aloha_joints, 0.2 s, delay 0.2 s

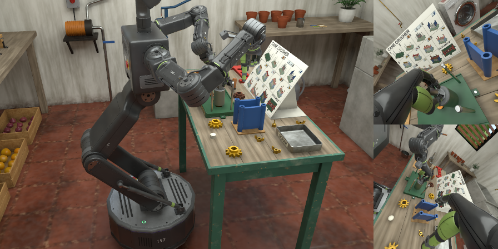R joints 104 86 -71 104 124 -93 -34, 347 -364 1116, -2 0 -100, 45 89 -1, 96, tips 15 -12 123, 24 105 124, 6 106 125, -10 41 66, -22 39 60. L joints 104 3 -101 117 66 -91 118, 368 -68 944, 0 1 -100, -100 -4 0, 15, tips 16 -34 122, 24 -64 125, 6 -62 123, -10 -43 56, -22 -42 51. Torso joints 380. Base. Camera -232 -1501 1615, 25 83 -50, 96 -29 0
[1.824, 0.052, -1.756, 2.044, 1.144, -1.597, 2.055, 0.15, 0.016, -0.034, 0.122, 0.024, -0.064, 0.125, 0.006, -0.062, 0.123, -0.010, -0.043, 0.056, -0.022, -0.042, 0.051, 1.822, 1.495, -1.235, 1.819, 2.167, -1.629, -0.587, 1.00, 0.015, -0.012, 0.123, 0.024, 0.105, 0.124, 0.006, 0.106, 0.125, -0.010, 0.041, 0.066, -0.022, 0.039, 0.060, 0.380, 0.000, 0.000, 0.000]

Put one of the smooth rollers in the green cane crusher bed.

[1.819, 0.051, -1.761, 2.046, 1.144, -1.594, 2.057, 0.45, 0.015, -0.011, 0.123, 0.024, -0.085, 0.125, 0.007, -0.084, 0.124, -0.010, -0.041, 0.060, -0.021, -0.041, 0.052, 1.823, 1.495, -1.234, 1.818, 2.167, -1.630, -0.587, 1.00, 0.015, -0.012, 0.123, 0.023, 0.106, 0.124, 0.006, 0.106, 0.125, -0.010, 0.041, 0.066, -0.021, 0.039, 0.059, 0.380, 0.000, 0.000, 0.000]
